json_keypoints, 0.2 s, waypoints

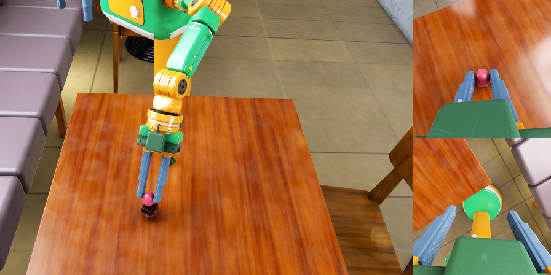R 328 32 1011, 0 0 -100, 0 -100 0, 80. L 518 426 814, 53 20 -82, 35 -94 0, 24. Camera 917 789 1488, -62 -38 -69, -58 81 8
{"right": {"points": [327.9, 32.5, 1130.6, 327.8, 82.3, 1010.5, 327.7, -17.7, 1010.7]}, "left": {"points": [454.9, 402.0, 912.6, 526.1, 404.9, 813.6, 510.8, 446.2, 813.6]}}

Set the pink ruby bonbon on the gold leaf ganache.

{"right": {"points": [328.2, 32.1, 1130.5, 328.1, 82.0, 1010.5, 328.1, -18.0, 1010.5]}, "left": {"points": [455.3, 403.1, 911.1, 526.5, 406.3, 812.2, 511.5, 446.8, 812.2]}}
